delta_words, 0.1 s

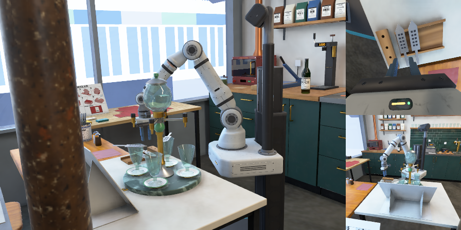R -171 461 1661, 2 100 -3, -91 0 -42, 30. Base. Camera 557, -1 20 98, 100 5 0

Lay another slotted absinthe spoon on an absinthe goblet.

R left 22 down 38 away 22 tipaway 2 ccw 7 tipleft 1 B500500500
